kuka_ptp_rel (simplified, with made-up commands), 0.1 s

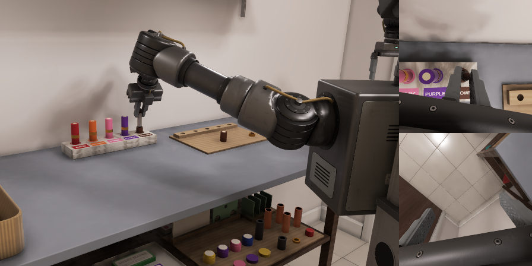R joints 141 16 -141 68 -84 55 122, 572 -311 263, 0 0 -100, 0 100 0, 110. L joints 122 54 -124 74 -63 2 -53, 654 570 103, 48 16 -87, 31 -95 -1, 15. Torso joints 549. Base. Camera -761 623 460, 94 -18 -29, -17 -98 5

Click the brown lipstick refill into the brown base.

R: PTP_REL {A1 -0.03, A2 -0.01, A3 -0.04, A4 -0.05, A5 0.01, A6 0.02, A7 -0.04}
L: PTP_REL {A1 -0.26, A2 -0.03, A3 0.04, A4 0.04, A5 0.19, A6 -0.12, A7 0.09}
L: GRIP(0.0)
